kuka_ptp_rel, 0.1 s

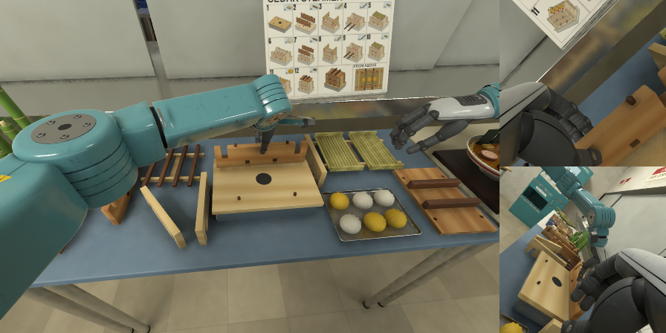R joints 56 53 -7 72 111 -104 -65, 502 -378 208, 8 40 -91, 18 90 41, 23, tips 15 28 124, 24 66 125, 6 66 125. L joints 99 -8 -92 57 53 -75 73, 630 -85 124, 2 1 -100, -100 -2 -2, 11, tips 15 -34 124, 24 -59 126, 7 -60 125. Torso joints 240. Base. Head -5 45. Camera 177 -8 497, 71 -7 -70, -9 -100 0

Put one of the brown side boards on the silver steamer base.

R: PTP_REL {A1 0.06, A2 -0.02, A3 -0.03, A4 -0.04, A5 -0.02, A6 -0.01, A7 0.00}
R: GRIP(22.8)
L: PTP_REL {A1 0.17, A2 -0.02, A3 -0.28, A4 -0.05, A5 0.29, A6 0.16, A7 0.07}
L: GRIP(10.2)
L: SET_thumb({thumb_x -1.0, thumb_y 5.1, thumb_z 1.0})
L: SET_index({index_x 0.0, index_y -3.2, index_z 1.1})
L: SET_middle({middle_x -0.2, middle_y -3.1, middle_z 1.0})
